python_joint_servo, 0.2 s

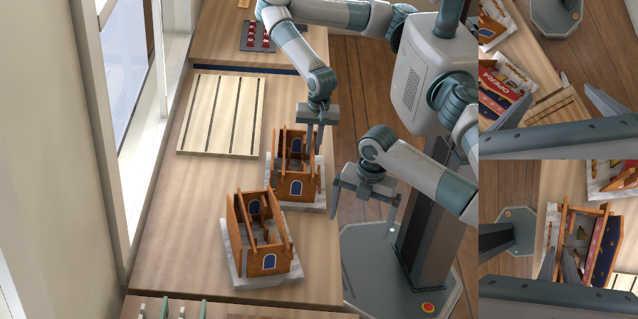R joints 99 11 -104 124 -89 75 35, 406 28 154, 0 0 -100, 97 -23 0, 16. L joints 101 84 -87 130 -80 100 -79, 399 446 257, 0 0 -100, -81 58 0, 128. Torso joints 723. Base. Camera 878 1407 1343, -13 -75 -65, -99 15 3
right.servo_j([1.733, 0.188, -1.808, 2.160, -1.554, 1.309, 0.609])
right.gripper.move(0.016)
left.servo_j([1.766, 1.468, -1.521, 2.268, -1.402, 1.741, -1.379])
left.gripper.move(0.128)
torso.move(0.723)
base.move(0.000, 0.000, 0.000)

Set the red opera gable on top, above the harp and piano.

right.servo_j([1.747, 0.190, -1.794, 2.163, -1.532, 1.317, 0.607])
right.gripper.move(0.044)
